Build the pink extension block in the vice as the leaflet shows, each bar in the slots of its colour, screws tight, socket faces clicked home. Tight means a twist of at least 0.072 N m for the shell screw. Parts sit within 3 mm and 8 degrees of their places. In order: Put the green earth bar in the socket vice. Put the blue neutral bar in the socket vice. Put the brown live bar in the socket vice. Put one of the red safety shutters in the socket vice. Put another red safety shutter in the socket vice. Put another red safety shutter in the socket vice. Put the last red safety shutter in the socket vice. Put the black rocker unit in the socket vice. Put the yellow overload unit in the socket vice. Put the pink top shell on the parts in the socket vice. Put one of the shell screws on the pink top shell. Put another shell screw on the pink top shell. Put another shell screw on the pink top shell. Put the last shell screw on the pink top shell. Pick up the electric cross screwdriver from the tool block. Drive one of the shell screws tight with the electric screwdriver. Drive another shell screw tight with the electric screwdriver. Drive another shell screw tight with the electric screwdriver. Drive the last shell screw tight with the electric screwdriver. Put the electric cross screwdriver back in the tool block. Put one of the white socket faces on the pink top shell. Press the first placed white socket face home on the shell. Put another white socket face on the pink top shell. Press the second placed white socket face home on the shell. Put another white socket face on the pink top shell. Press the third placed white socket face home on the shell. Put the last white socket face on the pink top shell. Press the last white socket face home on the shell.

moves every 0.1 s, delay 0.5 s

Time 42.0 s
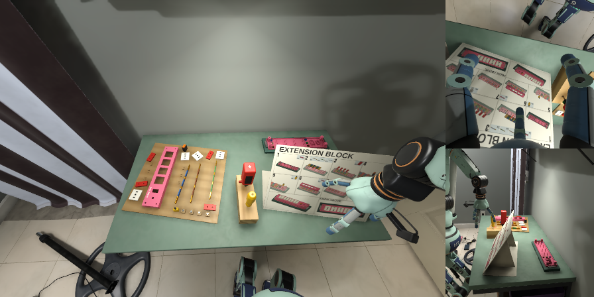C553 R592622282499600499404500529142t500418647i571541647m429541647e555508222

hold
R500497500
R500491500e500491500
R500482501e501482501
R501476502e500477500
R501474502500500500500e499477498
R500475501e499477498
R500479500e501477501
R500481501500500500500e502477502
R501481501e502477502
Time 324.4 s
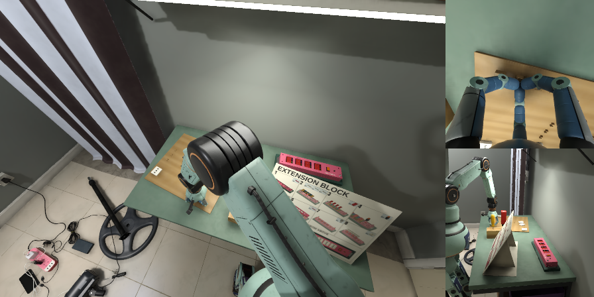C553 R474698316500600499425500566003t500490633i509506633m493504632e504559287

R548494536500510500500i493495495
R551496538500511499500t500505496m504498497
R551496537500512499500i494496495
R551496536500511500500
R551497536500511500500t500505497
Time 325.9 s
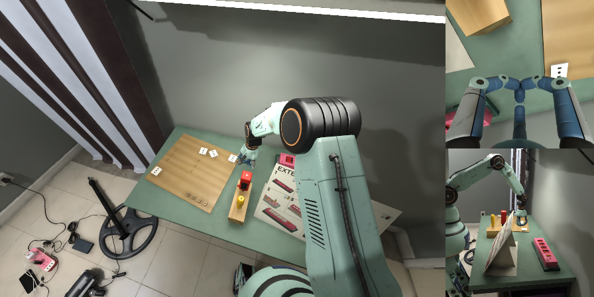C553 R539681360500600499466501594003t500491633i509506633m492504632e546554301

R563499504500512499500
R563499500500512499500
R563499496500512500500
R562499492500511500500
R561500490500511499500
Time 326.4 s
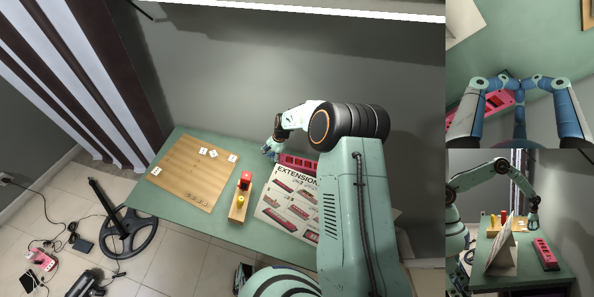C553 R571679369500600500488500599003t500491633i509506633m492504632e564559303

R560500488500511499500t500505496i494495495m504498498
R561500487500511499500
R561500487500511499500
R560501487500511500500
R558500488500511500500
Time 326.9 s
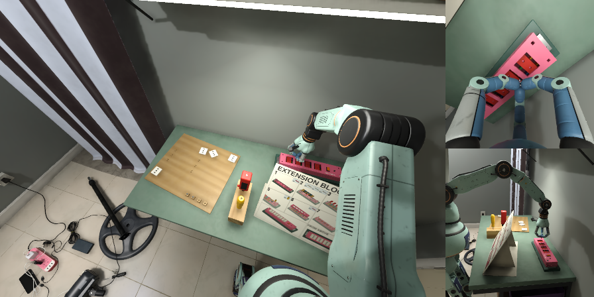C553 R606679367499600500510500599003t500491633i509506633m492504632e582563302

R555500488500510499500
R546500490500508499500
R537501492500507499500
R526505495500505499500
R516510497500503500500t500503497i496496496m502499498
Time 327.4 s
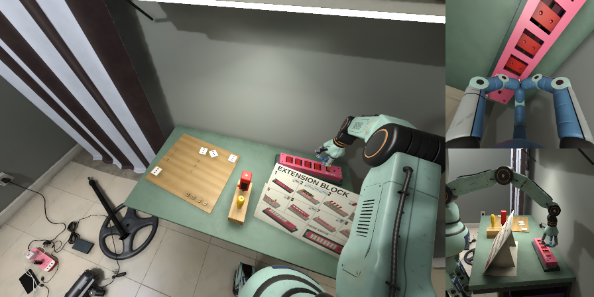C553 R639679360499600499531501595003t500491632i509506633m492505633e599570297

R507512499
R502511499
R500505500501500499500t500503498
hold
hold
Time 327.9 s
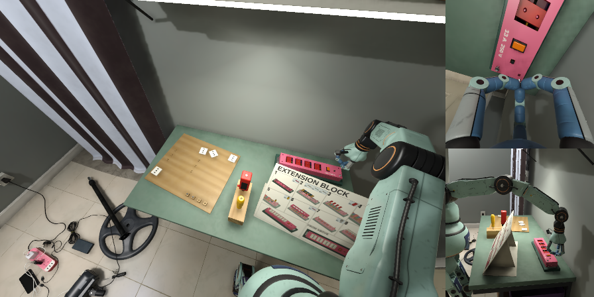C553 R659680356500600499543501590003t500491632i509506633m492505633e610581294

hold
hold
hold
hold
R499502501
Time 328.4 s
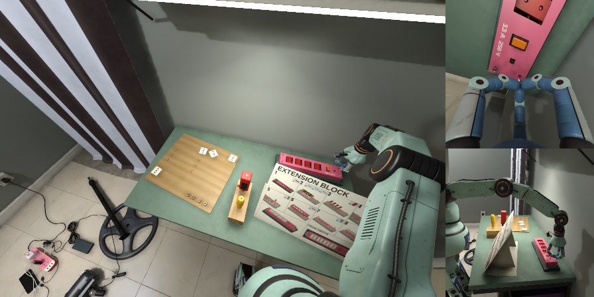C553 R661684356500600500544500590003t500491632i508506633m492505633e612585294

R499504501
R499504501
R500504501
R500504500
R500503500
R500502500
hold
R500501500
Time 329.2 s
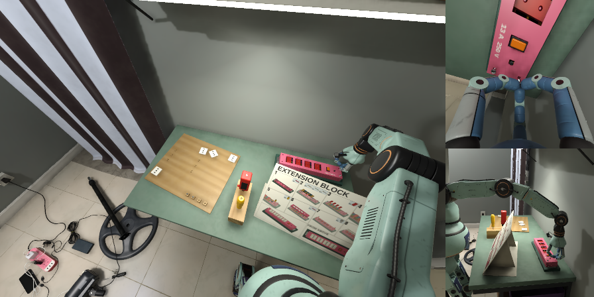C553 R660685356500600500544500590003t500491632i508506633m492505633e612586294

R500502500
hold
R500502500t500503499i496497497m504499498
R500502500
R500502500
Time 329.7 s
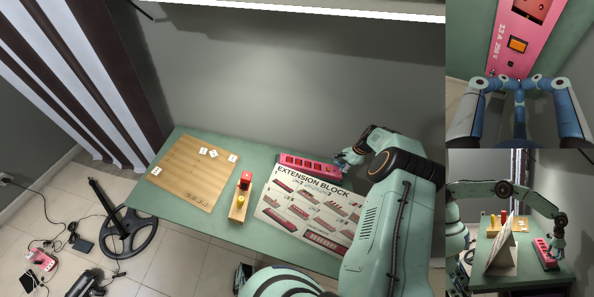C553 R660686356500600500544500590003t500491632i508506633m492505633e612587294

R500502500
R500501500
hold
hold
Rt500501499i498499498m502499499
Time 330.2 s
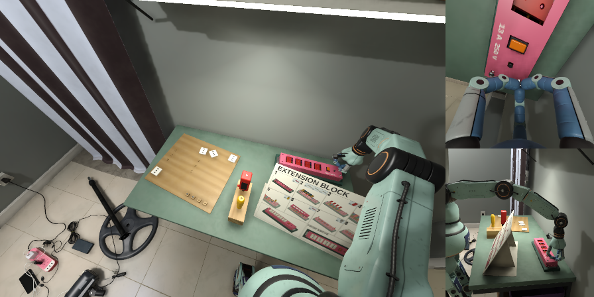C553 R660687356500600500544500590003t500491632i508506633m492505633e612588294

Rt500500499i499500500m501500500
Rt500498500i502501500m498501500
Rt500495500i504502500m496502500
Rt500494501i505503500m495503500
Ri504502500
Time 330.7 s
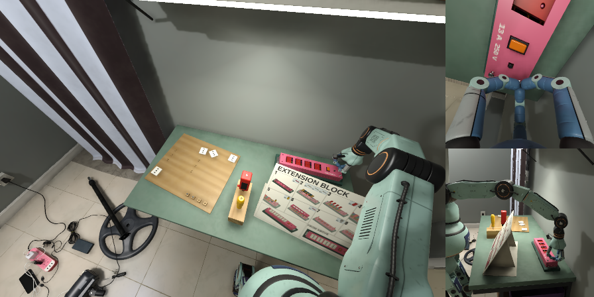C553 R660688356500600500544500590003t500491633i509506633m492505633e612588294

Ri502500500
Rt500499500
hold
hold
R500493500
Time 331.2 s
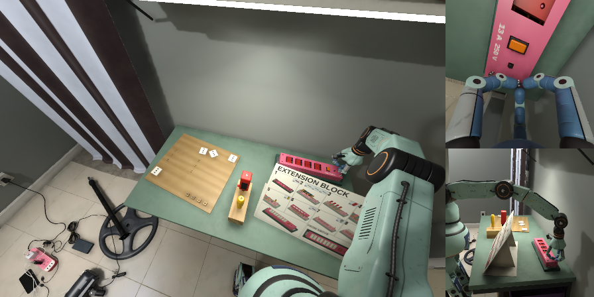C553 R660688356500600500544500590012t500486633i512508633m488507633e612588294

R498486501
R489485502500498500500
R477488505499496500500
R461493509499493500500
R448498512500491500500
R442499513500490500500
R439499514500489501500
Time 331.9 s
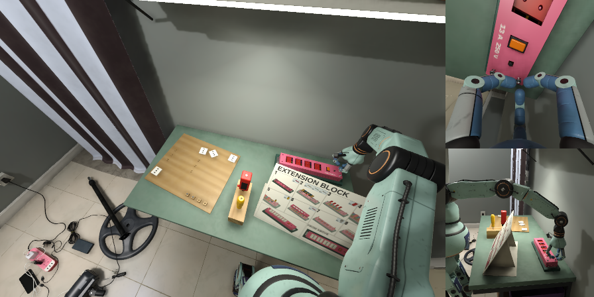C553 R660685357500600500544500590014t500485633i513508633m487508633e611585294

R440500514500489501500
R439501513500489501500
R439500513500489500500
R440500513500489500500
R440500512500490501500
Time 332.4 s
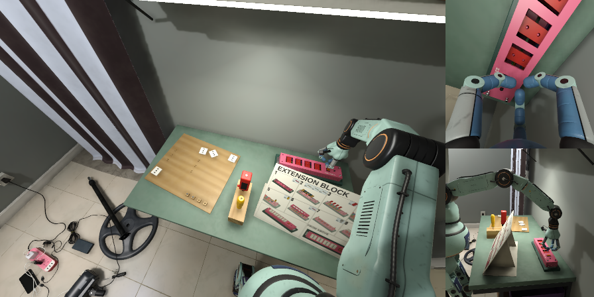C553 R638682361501600500531500595014t500485633i513508633m487508633e600573298

R438500511499489501500
R438500508500489501500
R438500504500489500500
R438500500500489500500
R438501496500488501500
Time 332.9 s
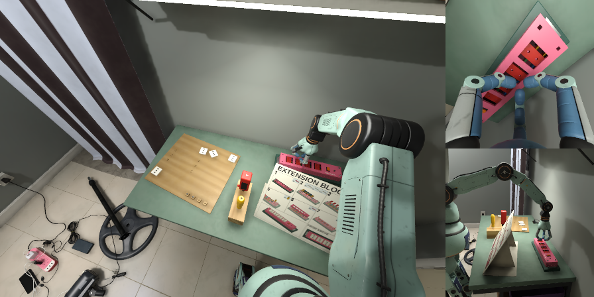C553 R605682369501600500511500599014t500485633i513508633m487508633e583566303

R439501492500488501500
R440500489500488501500
R441501485500489501500
R441501481500489500500
R443501478500489500500
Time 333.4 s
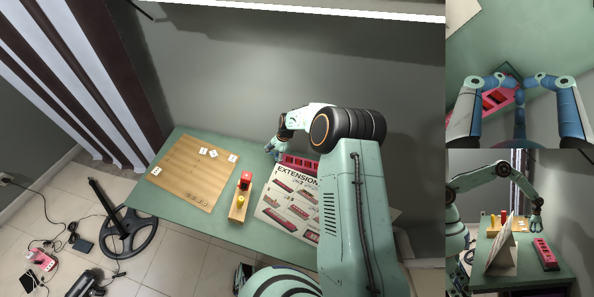C553 R571682372501600500490500599014t500485633i513508633m487508633e565563305

R445501475499489501500
R446502471499489501500
R448501469500489501500
R449501467500489501500
R449502466500489500500
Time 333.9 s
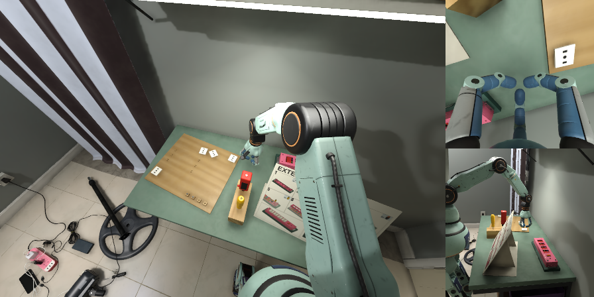C553 R538682365501600500468500595014t500485633i513508633m487508633e547558303

R448502465499489500500
R448501465499490501500
R448501465500489501500
R449502466500489500500
R453502469499491500500
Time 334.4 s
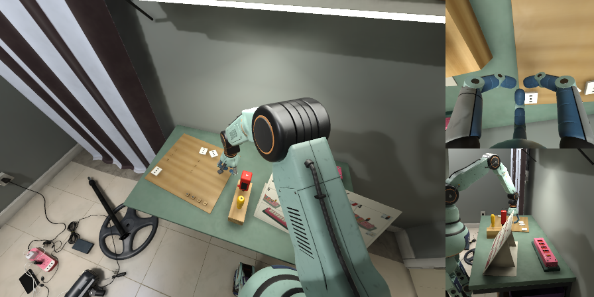C553 R509683349500600500449500586014t500485633i513508633m487508633e531553297

R458503472499492501500
R468508478500493501500
R479514486500495501500
R489515493
R496511498
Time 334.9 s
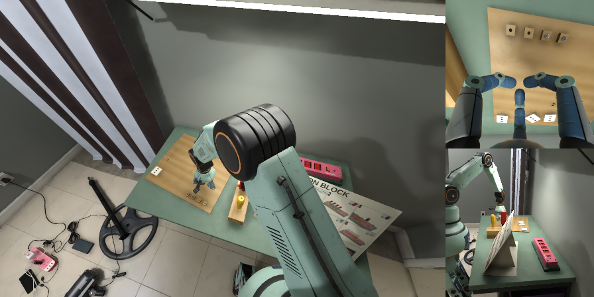C553 R481684330501600501433500574014t500485633i513508633m487508633e513552288

R500506500
hold
hold
hold
hold
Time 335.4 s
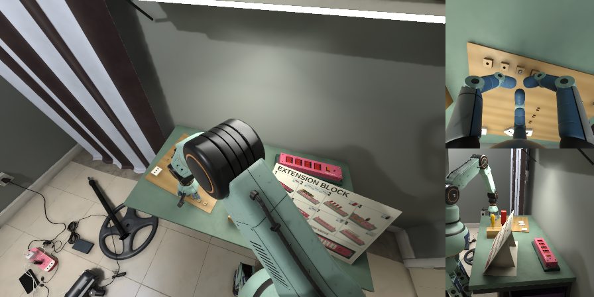C553 R466689320500600500425500566014t500485633i513508633m487508633e503556284

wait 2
R500507500
R500513500
R500515500
R500514500
R500511500
R500509500
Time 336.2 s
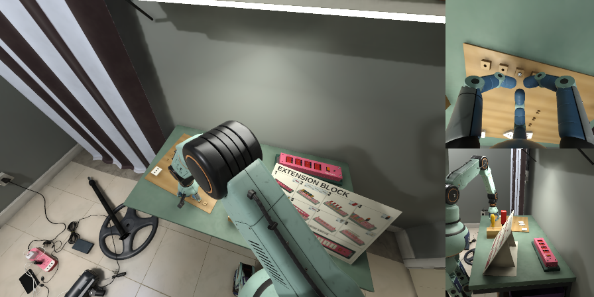C553 R466690320500600500425500567014t500485633i513508633m487508633e503557284

hold
R500502500
Rt500505500i495497500m505497500
R500500500
Rt500505500i495497500
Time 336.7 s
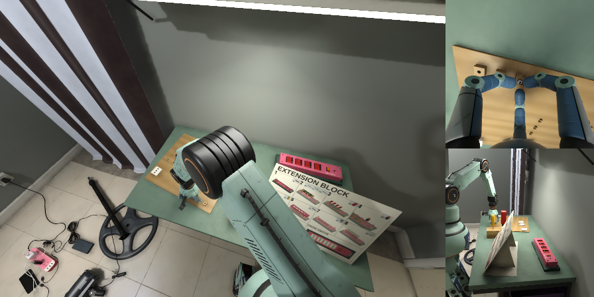C553 R466697320500600500425500566014t500485633i513508633m487508633e501562286

Rt500505500i495497500m501500499
Rt500502498i496498497m505497496
Rt500503497i494496495m508495494
Ri495496495m506497496
Rt500504498i495496496m505497497
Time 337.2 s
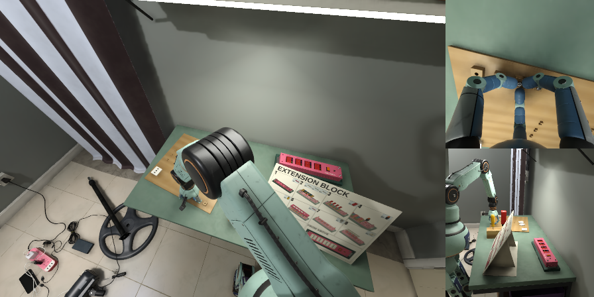C553 R466699320500600500425500567008t500488633i511506633m489507634e501563287

Ri494496496
hold
Rt500505497i493495495m507496496
R500500500t500506497i492495494m507496495
R500494500t500506496i491494493m508496494
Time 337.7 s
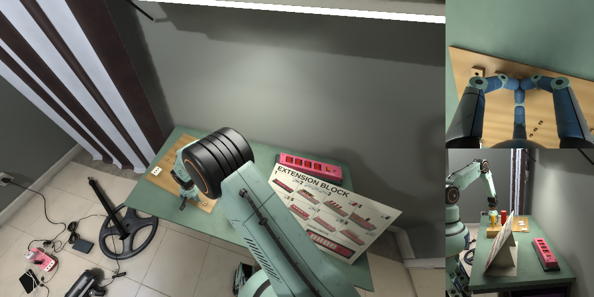C553 R466698320500600500425500567003t500490632i508505633m492504632e501563287

R501485501i492494493
R505472504500501500500t500504497i494496495m505497496
R513465508500503500500
R528470517500507500500t500503498i495497496m504497497
R541482526500510499500t500504498
R549490531499512499500t500503498m503498498
R551494532499512500500
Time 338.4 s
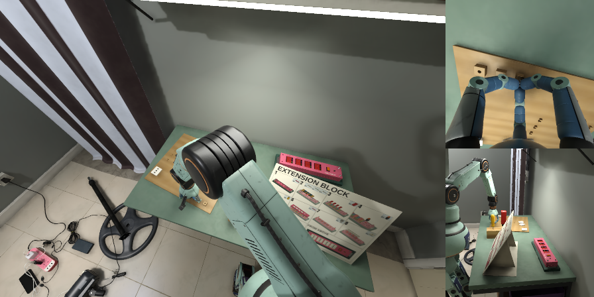C553 R466695320500600500425500566003t500490633i509505633m492505632e502560286

R552495533500512500500i496497497
R553494533500513499500
R552494530500513499500
R554495528501513499500
R556497525501513499500
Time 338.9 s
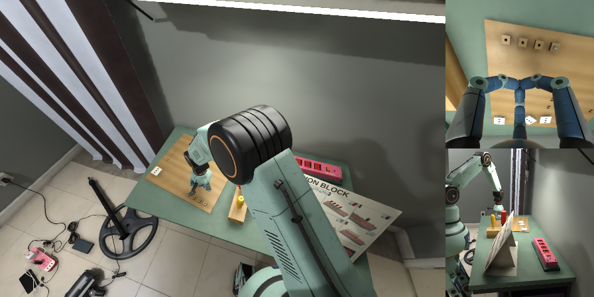C553 R483682330500600500436500576003t500490633i509505633m492505632e515550288

R557497524500513500500
R557498522500512500500m503497497
R557498519500512499500
R558498516500513499500
R560499515500513499500i496498498m503497498
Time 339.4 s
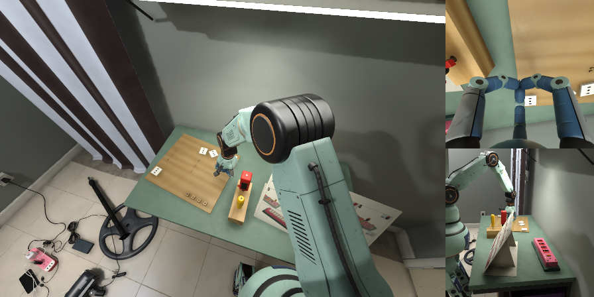C553 R512680347500600500456500590003t500490633i509504633m492505632e532550295

R560500513501513499500
R561500512501513499500
R557500510500512500500i496498497m503497497
R553500509500511500500
R545500508500509499500
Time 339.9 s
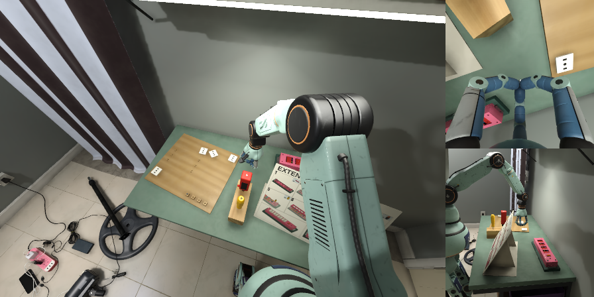C553 R543678358499600499478501598003t500490633i509504633m492505632e550552300

R535501507500507499500
R524505505500505499500
R514510503500503499500
R507512501
R502510501
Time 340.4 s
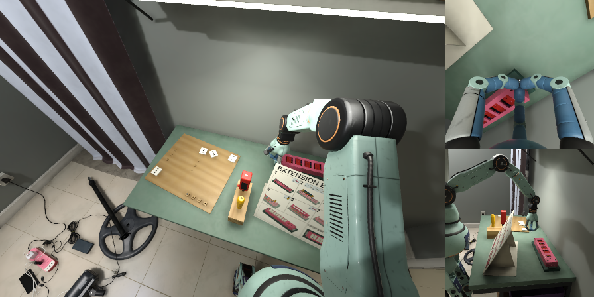C553 R575678365499600500502500600003t500490633i509504633m492504632e567556302

R500506500
R499502500501500500500
hold
hold
hold
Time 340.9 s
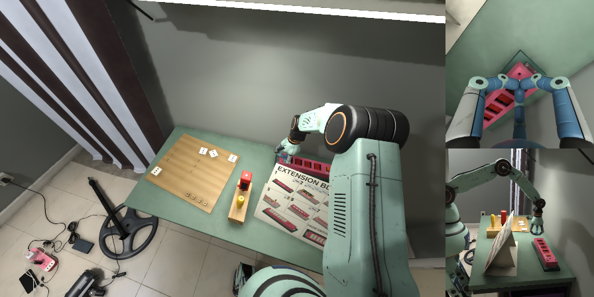C553 R587682367500600499510501600003t500490633i508504633m492504632e573561303

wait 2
R500501500
R500503500
R500505499
R500505499
R500504500
R500503500
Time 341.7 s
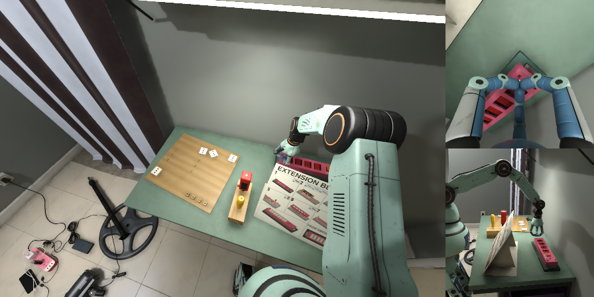C553 R586683367500600500510500600003t500490633i508504633m492504632e573562304

R499503500
hold
R500502500
hold
R500502500
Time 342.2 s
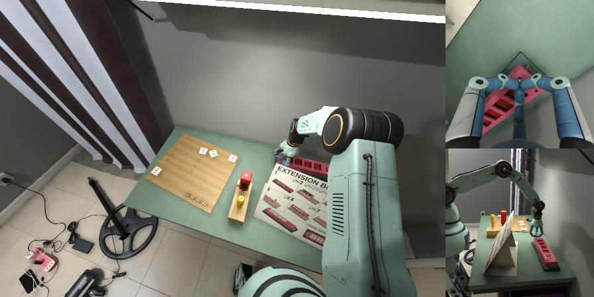C553 R586685367500600500510500600003t500490633i508504633m492504632e574563304

R500502500
R500502500
R500502500
R500502500
hold
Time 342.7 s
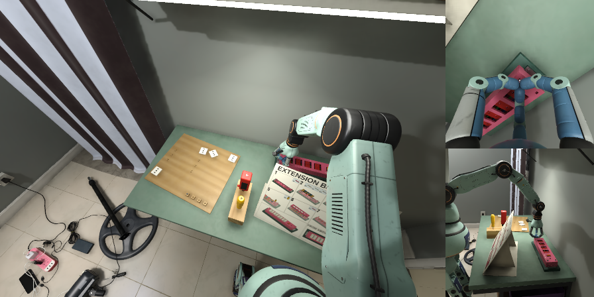C553 R586686367500600500510500600003t500490633i508504633m492504632e574564304

Ri497499498m503499499
Rt500502499i496498498m503499499
Rt500504501i497498501m503499502
hold
Rt500501500i499500500m500501500
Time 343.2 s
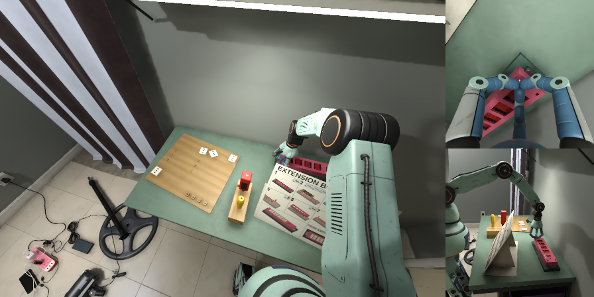C553 R586688367500600500510500600000t500491632i507504632m493503631e574565305

Rt500504497i495497496m504498497
R500500500t500505496i493496495m506496495
Rt500502498i497498497m503498497
Rt500496499i503501498m497502499
Rt500493499i507503499m494504500
Rt500493500i507504500m494504501
Ri505503501m495503501
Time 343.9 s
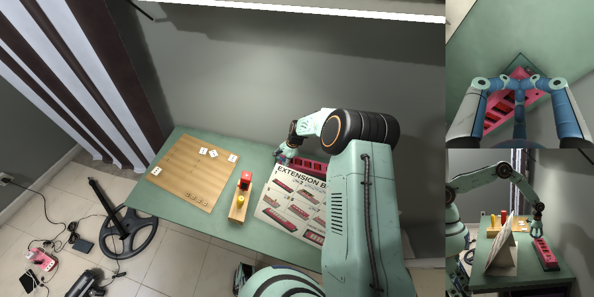C553 R586687367500600500510500600000t500492633i506504633m493504633e574565305

hold
hold
hold
hold
R500493500
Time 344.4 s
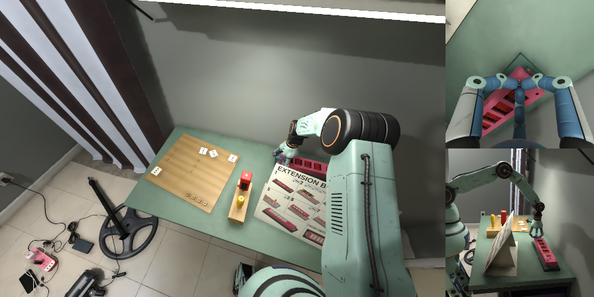C553 R586687367500600500510500600010t500487632i511506632m489506632e574564305

R498487500
R490485499500498500500
R479488497500496500500
R463492495500493500500
R450498493500490500500
R444500492500488500500
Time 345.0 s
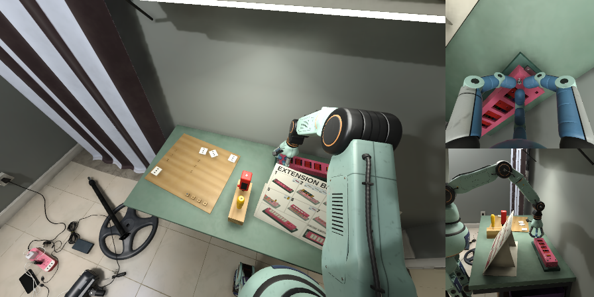C553 R586685367500600500510500600014t500485633i513508633m487508633e573564304

R442500492499488500500
R439500491499488500500
R440501490500488501500
R440500489500488501500
R441500487500488501500
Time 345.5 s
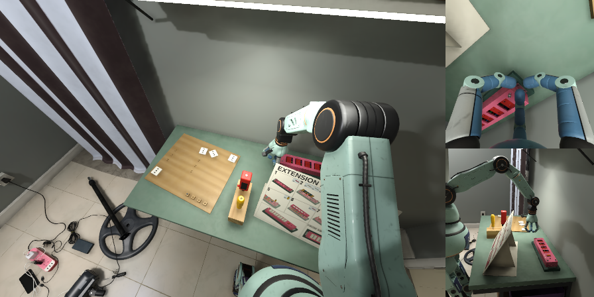C553 R568681364500600501497499600015t500485633i513508633m487508633e565557302

R442501485500488500500
R443501483500488500500
R444501481499488501500
R444501479499489501500
R445502477500489501500
